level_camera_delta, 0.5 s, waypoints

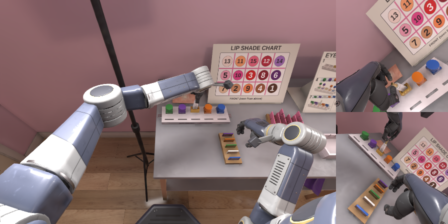R 309 566 296, 0 100 -1, -19 1 98, 43, tips 14 18 124, 23 76 125, 7 76 126, -10 40 66, -21 39 60. L 136 548 498, 0 100 -2, -10 -2 -99, 6, tips 18 -31 106, 18 -62 107, 7 -43 74, -10 -40 66, -21 -39 59. Base. Head 0 53. Camera 662, 0 80 60, 100 0 0

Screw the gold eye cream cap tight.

R500500500500500500501t499500500m500500500r500500499l500500500 L500511500500500500494t500496499i500503499m500499499r500500498l501500499 B500500500
